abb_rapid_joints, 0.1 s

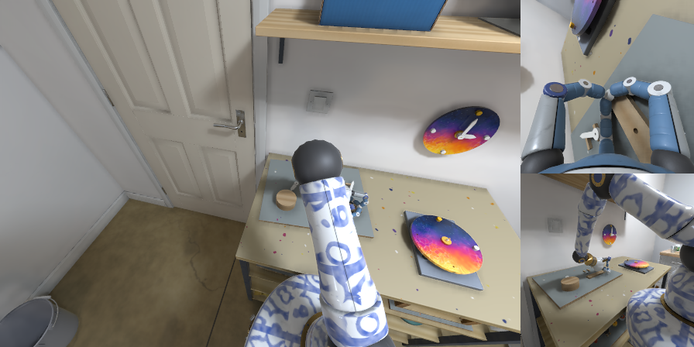R joints -31 50 -21 105 -55 58 -36, 518 -104 32, 7 -88 -47, -5 47 -88, 12, tips 0 -13 130, 13 5 132, -14 5 132. Torso joints 522. Base. Camera 17 171 685, 65 17 -74, 25 -97 0
MoveAbsJ [-31.1,50.1,-20.8,104.9,-55.4,58.3,-36.3], vmax, fine, tool0;
g_MoveTo 11.8;
Set_thumb [0.0,-12.5,130.4];
Set_index [13.4,5.4,131.7];
Set_middle [-13.8,5.4,131.9];
Set_torso [521.9];
Set_base [0.0,0.0,0.0];

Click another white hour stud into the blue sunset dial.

MoveAbsJ [-31.2,50.1,-20.7,104.9,-55.3,58.4,-36.3], vmax, fine, tool0;
g_MoveTo 0.0;
Set_thumb [0.0,-12.0,130.5];
Set_index [8.6,4.8,128.8];
Set_middle [-8.7,4.7,129.5];
